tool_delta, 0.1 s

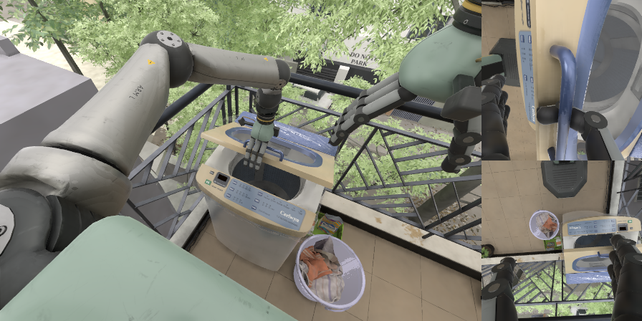R 220 208 201, 0 100 0, -88 0 47, 126, tips 0 -75 145, 23 74 147, 0 74 147, -23 74 147. L 75 572 508, -4 99 -10, 47 11 88, 46, tips 0 -17 114, 23 -81 144, 0 -81 144, -23 -81 144. Camera 1609, 0 77 63, 100 0 0

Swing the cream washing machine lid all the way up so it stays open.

R503500499500500500500 L499531447496500500502t500503499i500500500m500500500r500500500
